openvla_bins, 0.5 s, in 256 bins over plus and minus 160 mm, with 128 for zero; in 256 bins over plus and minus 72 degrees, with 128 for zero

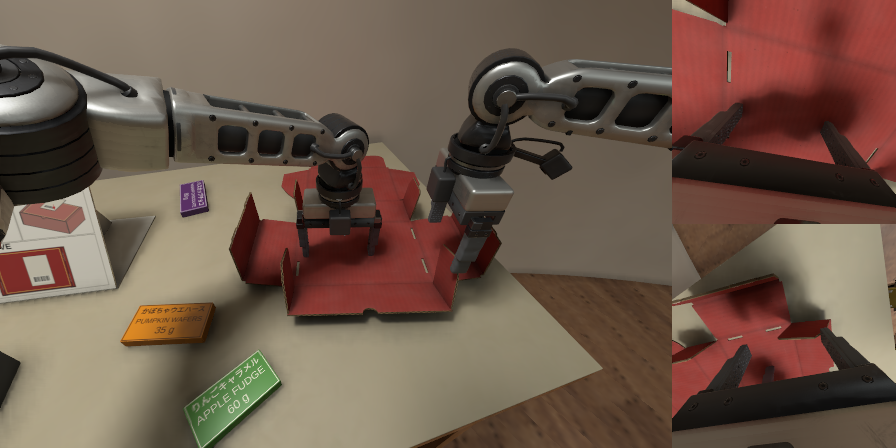R 168 21 404, 0 76 65, 2 65 -76, 97. L 5 46 496, 0 74 67, 100 -2 2, 110. Base. Head -10 42. Camera 379, 0 -75 -66

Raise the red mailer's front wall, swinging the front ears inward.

127 104 155 128 128 128 223 128 128 128 128 128 128 255 128 128 128 128 128
